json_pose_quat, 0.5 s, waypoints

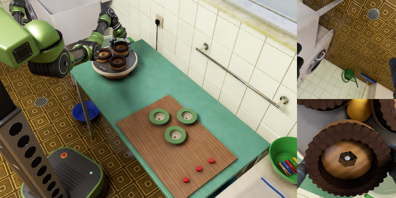R 731 -44 958, 0 0 -100, -28 96 0, 100, tips 0 -58 145, 12 60 147, -12 59 147. L 532 686 953, 33 34 -88, -94 6 -33, 126, tips 0 75 145, 12 -74 147, -12 -74 147. Base. Camera -372 -949 1981, 58 36 -73, 53 -85 0
{"right": {"position": [0.731, -0.044, 0.958], "rotation": [0.001, -0.141, 0.990, -0.002], "gripper": 0.100, "thumb": [0.000, -0.058, 0.145], "index": [0.012, 0.060, 0.147], "middle": [-0.012, 0.059, 0.147]}, "left": {"position": [0.532, 0.686, 0.953], "rotation": [0.247, -0.685, 0.686, 0.004], "gripper": 0.126, "thumb": [0.000, 0.075, 0.145], "index": [0.012, -0.074, 0.147], "middle": [-0.012, -0.074, 0.147]}, "base": [0.000, 0.000, 0.000]}

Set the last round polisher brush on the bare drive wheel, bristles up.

{"right": {"position": [0.731, -0.043, 0.943], "rotation": [0.000, -0.129, 0.992, -0.002], "gripper": 0.086, "thumb": [0.000, -0.035, 0.146], "index": [0.012, 0.039, 0.148], "middle": [-0.012, 0.039, 0.148]}}
